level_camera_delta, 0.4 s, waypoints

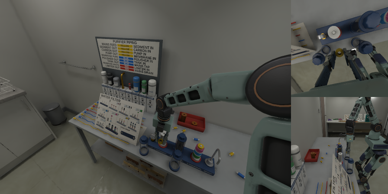R 91 564 399, 0 100 1, 90 0 -44, 31. Base. Camera 741, 0 55 84, 100 0 0

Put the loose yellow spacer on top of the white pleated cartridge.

R529481560500500500485 B500500500
